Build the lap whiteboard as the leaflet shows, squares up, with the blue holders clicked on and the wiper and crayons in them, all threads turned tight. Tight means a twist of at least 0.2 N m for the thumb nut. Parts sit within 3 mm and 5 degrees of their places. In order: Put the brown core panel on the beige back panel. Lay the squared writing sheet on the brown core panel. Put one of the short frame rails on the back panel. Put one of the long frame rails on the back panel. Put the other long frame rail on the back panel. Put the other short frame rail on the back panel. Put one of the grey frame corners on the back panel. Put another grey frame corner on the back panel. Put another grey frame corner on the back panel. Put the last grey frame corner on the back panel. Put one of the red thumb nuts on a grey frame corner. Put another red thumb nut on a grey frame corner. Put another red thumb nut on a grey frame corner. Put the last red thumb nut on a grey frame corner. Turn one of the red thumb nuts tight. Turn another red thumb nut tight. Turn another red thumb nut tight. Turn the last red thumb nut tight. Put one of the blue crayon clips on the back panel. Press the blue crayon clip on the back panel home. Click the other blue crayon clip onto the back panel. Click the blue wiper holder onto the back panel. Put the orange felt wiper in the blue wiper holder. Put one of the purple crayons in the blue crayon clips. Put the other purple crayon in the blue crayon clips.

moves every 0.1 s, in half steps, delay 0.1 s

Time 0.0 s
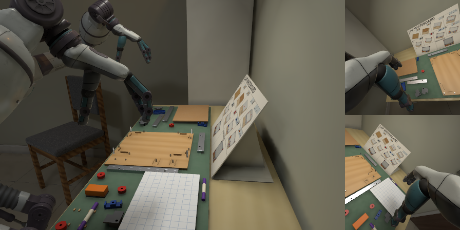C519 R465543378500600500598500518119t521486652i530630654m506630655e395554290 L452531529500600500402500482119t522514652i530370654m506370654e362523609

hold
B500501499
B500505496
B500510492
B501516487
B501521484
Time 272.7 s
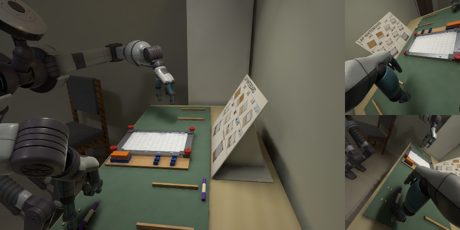C519 R443598369501600500516500599075t521493653i521623655m509554592e334533325 L487582539499600500433500574049t521489653i522394655m509446592e401529649

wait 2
R500518502500498500500
R500534502
R500538500500498502500
R500528500
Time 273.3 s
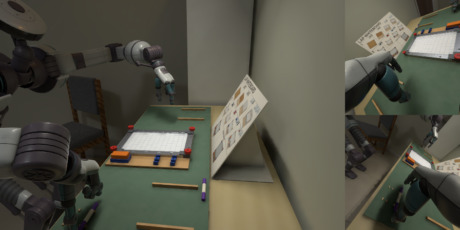C519 R443602369501600500515500599075t521493653i521623655m509554592e335534325 L487582539499600500433500574049t521489653i522394655m509446592e401529649

R500516500
hold
hold
Rt500502500
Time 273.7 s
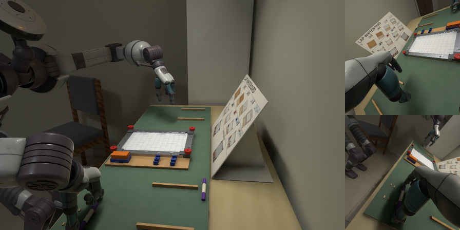C519 R443605369500600500514500599075t521493653i521623655m509554592e335535325 L487582539499600500433500574049t521489653i522394655m509446592e401529649

Rt500506500i500496500
hold
Rt500505500
Rt500505500i500497500
Rt500505500i500496500
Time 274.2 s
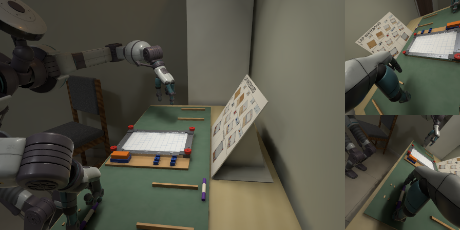C519 R443605369500600500514500599065t521501653i521617655m509554592e335535325 L487582539499600500433500574049t521489653i522394655m509446592e401529649

Rt500506500
Rt500506500i500496500
Rt500501500i500501500
Rt500504501i500496501
Rt501508501i501493501m500500497
Rt501510501i501490501m500499496
R500500500
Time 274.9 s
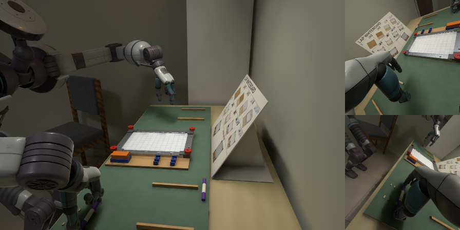C519 R443605369500600500514500599061t521503653i521616655m509554591e335535325 L487582539499600500433500574049t521489653i522394655m509446592e401529649

R500486500m500500496e496490499
R502468502500502500500m500500496
R512448512500510500500t500509500m500500496
R522442527500520500500m500500496
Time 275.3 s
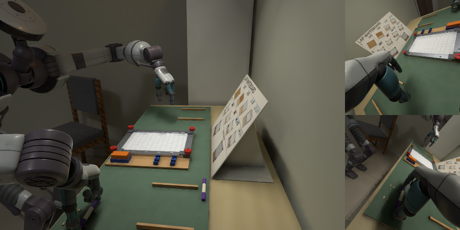C519 R443600369500600500516500599060t521503653i522615655m509553586e335533325 L488582539499600500433500574049t521489653i522394655m509446592e401529649

R544456554500540500500
R562478578500558500500m500500496
R571496589500568500500e531484504
R571500589500570498500m500501497
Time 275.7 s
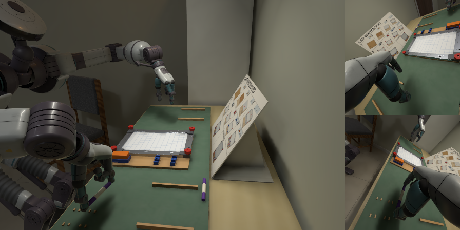C519 R453593381499600500546500589060t521504653i522615655m509554582e339531326 L487582539499600500433500574049t521489653i522394655m509446592e401529649

R565500586500566498500
R560500578499560496500
R559500572499556496500m500502499e553472515
R557500573499556496500e568474521
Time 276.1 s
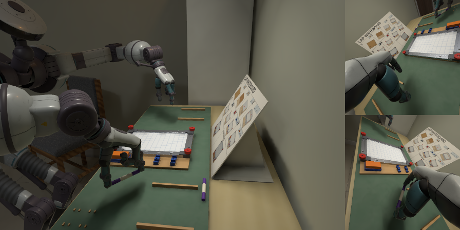C519 R466593398498600500580501560061t521504653i522615655m509555579e350526328 L487582539499600500433499574049t521489653i522394655m509446592e401529649

R557500575499556496500e576486524
R560500578497558496500e587510530 Le498500500
R564500580497560496500e600530536
R564504580499560496500e610534547
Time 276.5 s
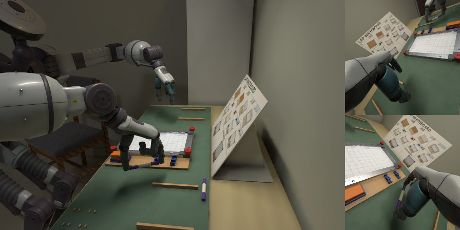C519 R478592413499600501597501524062t521504653i522615655m509556579e368526334 L487582539499600500433500574049t521489653i522394655m509446592e401529649

R559510574499556496500
R547512558497544496500
R525516535498526498500
R510518513498512498500
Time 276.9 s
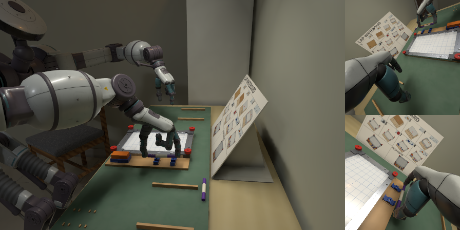C519 R489594427500600501599500489062t521504653i522615655m509556579e386529344 L488583539499600500433499574049t521489653i522394655m509446592e401529649

R502512502
R500508502
hold
hold
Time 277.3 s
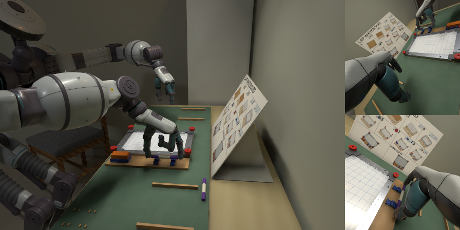C519 R490597428501600501599500486062t521504653i522615655m509556579e387530344 L487582539499600500433500574049t521489653i522394655m509446592e401529649

R500500500500502500500
hold
hold
hold
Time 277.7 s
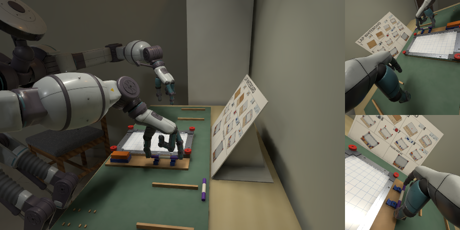C519 R490597428501600501599500486062t521504653i522615655m509556579e387530344 L487582539499600500433500574049t521489653i522394655m509446592e401529649

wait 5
R500510500500498500500
R500518500
R498520498500498498500
R500514498
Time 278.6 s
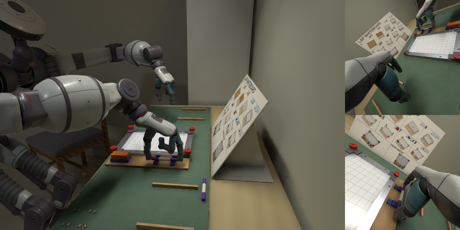C519 R490600428501600500599499487062t521504653i522615655m509556579e387532344 L488582539499600500433500574049t521489653i522394655m509446592e401529649

R500506500
hold
hold
hold
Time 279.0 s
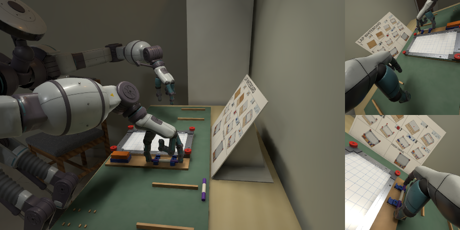C519 R490600428501600500599499487062t521504653i522615655m509556579e387532344 L487582539499600500433500574049t521489653i522394655m509446592e401529649

Rt501504501i500496501
Rt500501500i501500500
Rt500499500i500501500
hold
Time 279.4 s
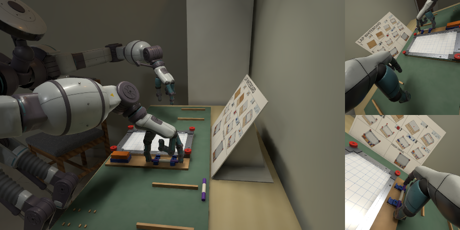C519 R490600428501600500599499487063t521503653i522617655m509556579e387532344 L487582539499600500433500574049t521489653i522394655m509446592e401529649

Rt500499500i500501500
Rt500499500i500501500
Rt500494500i500505500m500500501
R500498500t500491500i500507500m500499506
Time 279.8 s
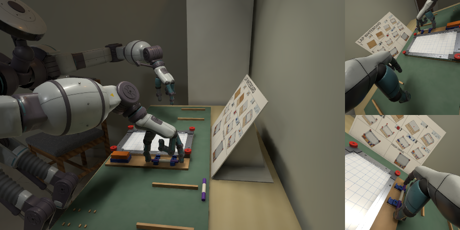C519 R490600428501600500599499487067t521501653i522619655m509556579e387532344 L487582539499600500433500574049t521489653i522394655m509446592e401529649

R500484500i500505500m500500507e498488498
R503468495500496500500i500501500m500500507e496482499
R518462481500476500500i500498500m500500507e482480490
R531470465500454502500m500499506e471484482
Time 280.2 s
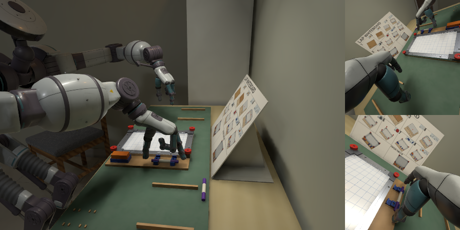C519 R491595427501600500600499493075t521493653i522622655m509556587e385530343 L488582539499600500433500574049t521489653i522394655m509446592e401529649

R538482454500444502500m500499505e474482486 Le502496500
R540494454502442502500m500499503e480492489
R542496454502442500500e491498495
R540502454502444500500
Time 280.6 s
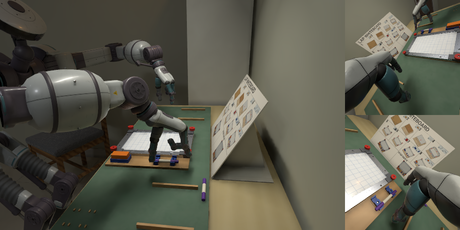C519 R499593418500600500594500533073t521493653i522617656m509554592e382527341 L487582539499600500433500574049t521489653i522394655m509446592e401528649

R540500454502444500500
R542500456502444500500e524538513
R542502456500442500500e540560523
R546502453500436500500e551576535
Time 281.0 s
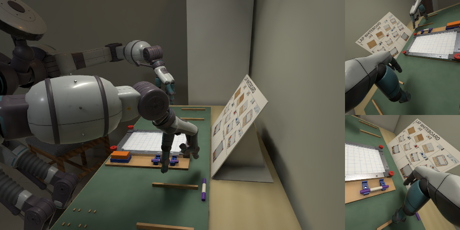C519 R507592408501600500574499567073t521493653i522617656m509554593e386535344 L487582539499600500433500574049t521489653i522394655m509446592e401528649

R547502449500432500500e568578551
R547504447500432502500e580560567
R545512449500434502500
R542514456498440500500
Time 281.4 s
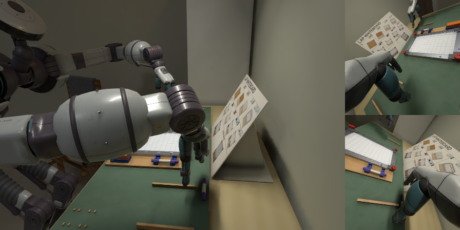C519 R517593397501600501535498594073t521493653i522617656m509554593e401547356 L488582539499600500433499574049t521489653i522394655m509446592e401528649

R528520472498458500500
R514520486496478501500
R505514493
R502504498496498501500
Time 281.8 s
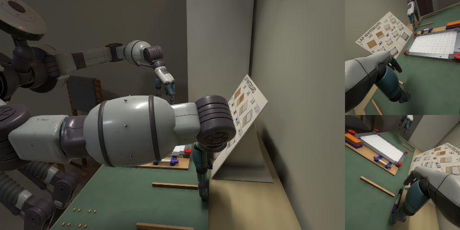C519 R521597393501600501515499599073t521493653i522617656m509554593e410548365 L488582539499600500433499574049t521489653i522394655m509446592e401528649

hold
hold
R502502500
R502510500
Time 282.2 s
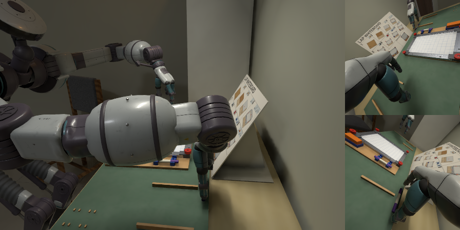C519 R521597393501600500515500599073t521493653i522617656m509554593e411548366 L488582539499600500433500574049t521489653i522394655m509446592e401528649

R501518504
R501526504498502500500
R500530502
R500528500
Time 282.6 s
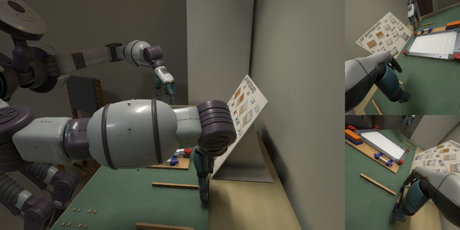C519 R521602394501600499516501599073t521493653i522617656m509554593e411550366 L487582539499600500433500574049t521489653i522394655m509446592e401528649

R500520500
R500508500
Ri499506498
Ri499507498
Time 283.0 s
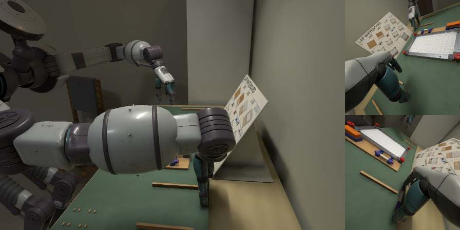C519 R521604394501600500516500599073t521493653i521618656m509554593e411552366 L487582539499600500433500574049t521489653i522394655m509446592e401528649

Ri499508497
Rt500502500i500506498
Rt500506500i500500499
Ri500500499
Rt500505500i500501499
Rt500505500i500502498
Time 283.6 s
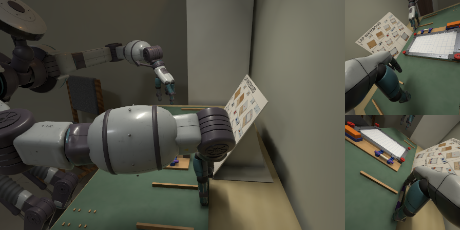C519 R521604394501600500516500599066t521499653i521617656m509554593e411552366 L487582539499600500433500574049t521489653i522394655m509446592e401528649

Rt500505500
Rt500505500i500506498
Rt500505500
Rt500505500
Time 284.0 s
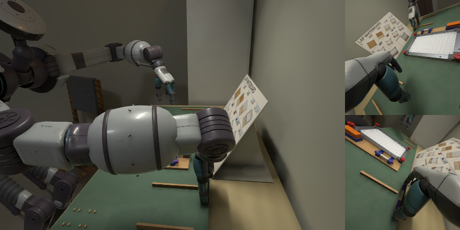C519 R521604394501600499516501599065t521503653i521623654m509554593e410552366 L487582539499600500433500574049t521489653i522394655m509446592e401528649

Rt500505500
Rt500505500
Rt500505500
Rt500505500
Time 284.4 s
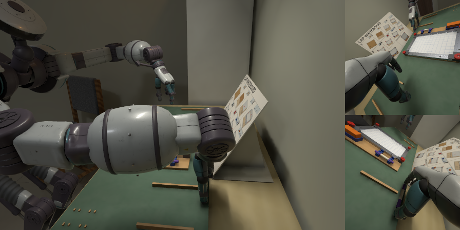C519 R521604394501600499516501599062t521506653i521624654m509554593e411552366 L487582539499600500433500574049t521489653i522394655m509446592e401528649

Rt500505500
Rt500505500
Rt500505500
Rt500505500
hold
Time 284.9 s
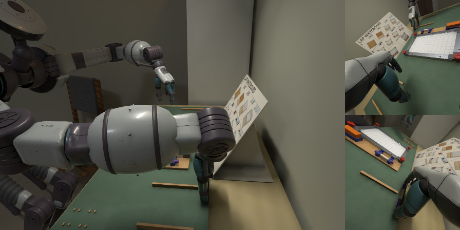C519 R521604394501600499516501599060t521509653i521624654m509554593e411552366 L487582539499600500433500574049t521489653i522394655m509446592e401528649

Rt500502500i500496501
Rt500505501i500492502m500500498
Rt501509500i501489502m500499496
Rt501510500
R500500500m500500496
R500486500m500500496e502488498
